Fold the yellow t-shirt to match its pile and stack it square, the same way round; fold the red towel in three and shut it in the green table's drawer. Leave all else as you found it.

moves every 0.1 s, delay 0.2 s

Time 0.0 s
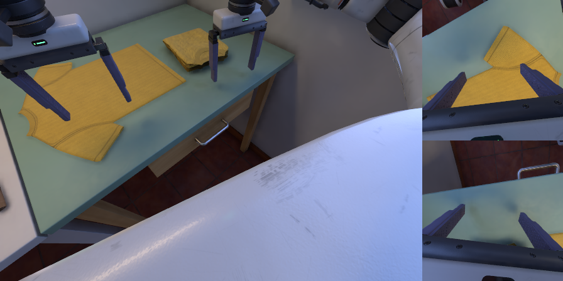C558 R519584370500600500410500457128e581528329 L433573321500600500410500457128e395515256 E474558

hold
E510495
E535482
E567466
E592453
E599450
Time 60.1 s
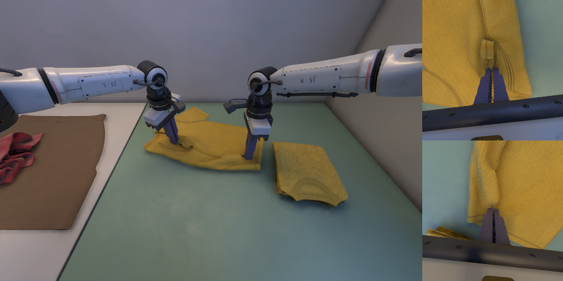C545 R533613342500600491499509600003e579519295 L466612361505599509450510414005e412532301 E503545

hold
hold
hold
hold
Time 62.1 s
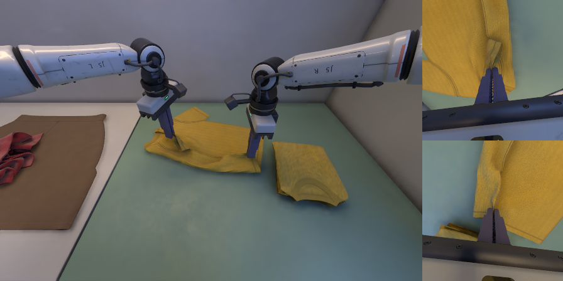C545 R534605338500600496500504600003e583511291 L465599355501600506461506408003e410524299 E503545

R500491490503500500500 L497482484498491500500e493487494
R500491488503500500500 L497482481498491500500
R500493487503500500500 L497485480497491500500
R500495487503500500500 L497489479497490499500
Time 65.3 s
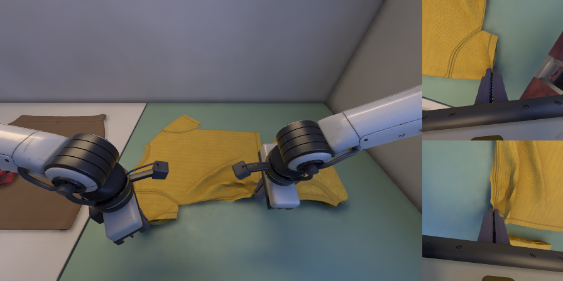C545 R535611306500598520501480598003e597504282 L459610285499600502551502414003e387524283 E503545

R500500500
hold
hold
B498500500
B489500500
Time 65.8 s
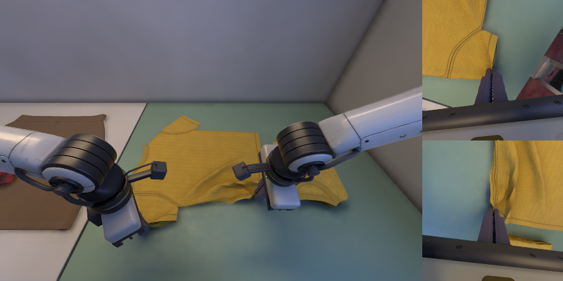C545 R535611306500598520501480598003e597504282 L459610283500600500553500415003e386525283 E503545

B474500500
R500499498501500500500 B461500500
B456500500
B461500499
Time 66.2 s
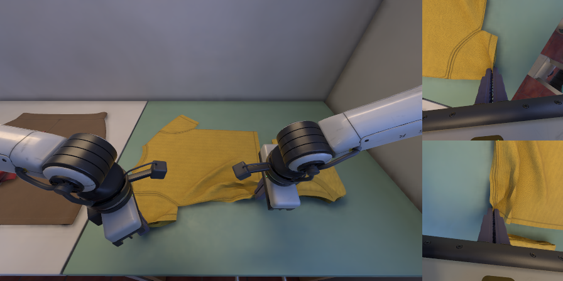C546 R535611305500598520501480598003e597504281 L459611283500600499553500415003e386524282 E503545

B474500499
hold
hold
hold
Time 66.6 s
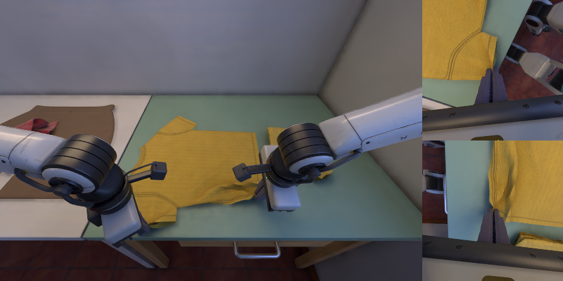C545 R535611306500598521501479598003e597504283 L459610284500600501553501415003e386525284 E503545

hold
hold
hold
R500500498499500500500 L499500500
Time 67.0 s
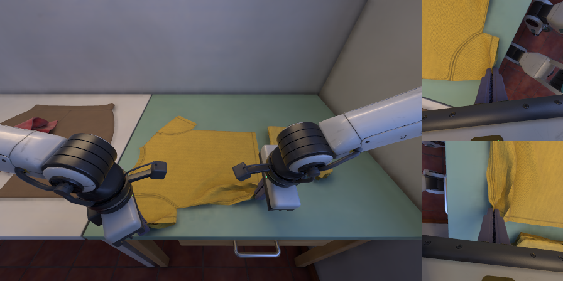C545 R535611305500598521501479598003e597504282 L459610283500600500553500415003e386525283 E503545

R499499496498500500500 L499499499499501500500
R499499495497501500500 L498499499
R499499495497501500500 L498499499499501499500
R499499494497500500500 L498499499499501499500
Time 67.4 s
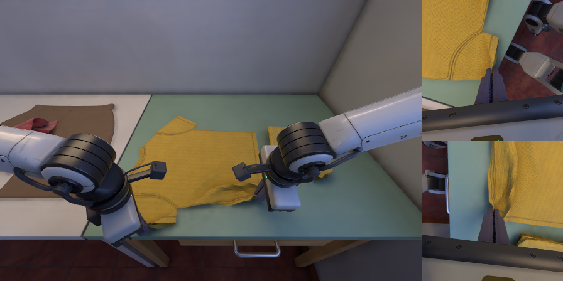C545 R535611305500598519501481598003e597504282 L458610283500600499552500415003e386525283 E503545

R498499493497500500500 L497499499499501500500
R498499493496501500500 L497499499499501500500
R498499493496501500500 L497499499499501499500
R498499492496501500500 L498499498499502499500
